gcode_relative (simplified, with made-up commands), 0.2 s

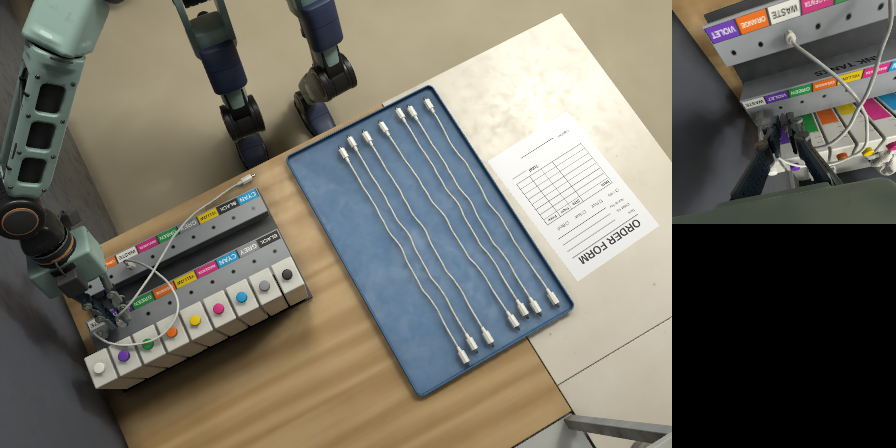R 549 -503 129, 46 0 -89, 0 100 0, 12. Base. Camera 827 -225 1160, -23 12 -96, 45 89 0

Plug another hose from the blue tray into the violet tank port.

G91 G1 X-1.7 Y-2.3 Z-7.0 A2.6 B-0.1 C0.0 S0.0
